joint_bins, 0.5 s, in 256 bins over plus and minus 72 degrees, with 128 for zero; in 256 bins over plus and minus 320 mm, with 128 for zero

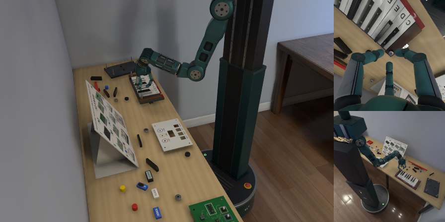R joints 51 12 100 -33 -79 -136, 289 -376 108, -2 -11 -99, 15 98 -11, 32, tips 0 -23 153, 21 12 153, -21 12 153. Torso joints 756. Base. Camera 1091 861 954, -50 -64 -58, -77 64 -3

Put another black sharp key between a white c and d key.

96 119 142 143 130 108 53 128 128 128 128 128 128 128 128 128 128 128 128 128
